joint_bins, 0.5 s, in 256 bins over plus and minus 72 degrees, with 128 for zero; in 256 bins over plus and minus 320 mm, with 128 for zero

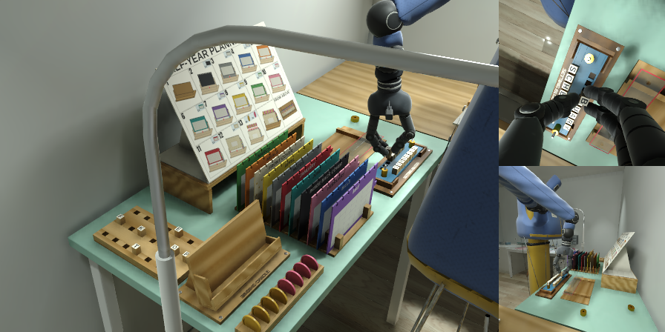R joints 101 63 -129 127 -71 -10 125, 486 -421 80, -12 -9 -99, 89 44 -15, 6, tips 0 -15 176, 15 12 177, -15 14 178. Torso joints 813. Base. Camera -74 765 856, 56 -61 -56, -74 -67 0

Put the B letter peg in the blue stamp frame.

127 128 128 127 129 128 130 0 128 128 128 128 128 128 128 128 128 128 128 128 128
